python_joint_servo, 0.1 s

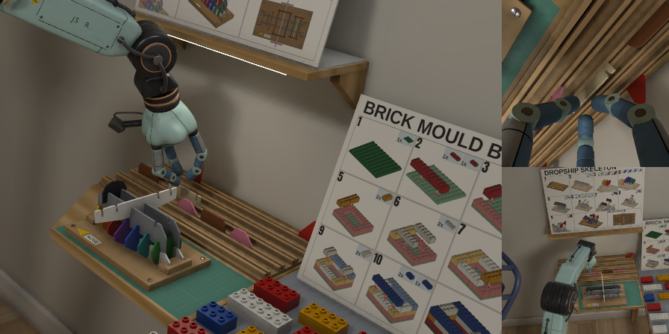R joints -10 14 87 6 47 -33, 592 127 831, 29 17 -94, 73 60 33, 15, tips 0 -16 146, 13 8 147, -13 8 147. Torso joints 23. Base. Camera 338 -958 1322, 31 87 -39, 95 -29 10
arm.servo_j([-0.180, 0.246, 1.512, 0.099, 0.819, -0.570])
arm.gripper.move(0.015)
arm.move_thumb(0.000, -0.016, 0.146)
arm.move_index(0.013, 0.008, 0.147)
arm.move_middle(-0.013, 0.008, 0.147)
torso.move(0.023)
base.move(0.000, 0.000, 0.000)

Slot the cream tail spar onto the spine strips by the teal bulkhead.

arm.servo_j([-0.193, 0.259, 1.517, 0.107, 0.766, -0.446])
arm.gripper.move(0.016)
arm.move_thumb(0.000, -0.016, 0.147)
arm.move_index(0.013, 0.008, 0.146)
arm.move_middle(-0.013, 0.008, 0.146)
